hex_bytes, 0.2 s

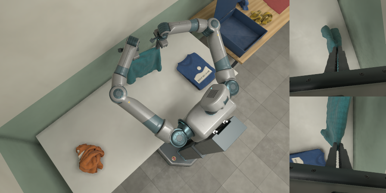R 92 1189 848, -9 98 19, -45 -21 87, 7. L -106 1188 747, -10 98 18, -45 -21 87, 5. Base. Camera 2425, -1 94 35, 100 1 0

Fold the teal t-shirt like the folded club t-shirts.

81B800800800800800F2081F801807800800800FFF7BD78680F
